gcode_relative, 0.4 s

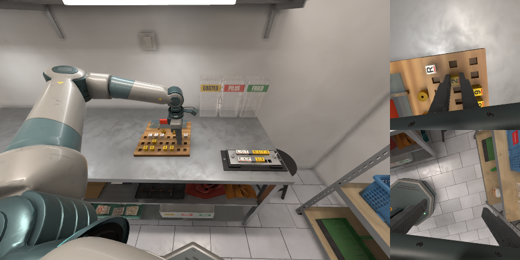R 338 -499 238, 0 0 -100, 0 -100 0, 128. L 551 314 42, 0 0 -100, -91 -41 -1, 20. Base. Head 24 41. Camera 131 34 550, 69 31 -66, 41 -91 0

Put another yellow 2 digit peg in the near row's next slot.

T2 G91 G1 X3.1 Y-21.7 Z52.5 A0.0 B0.0 C0.0 S0.0
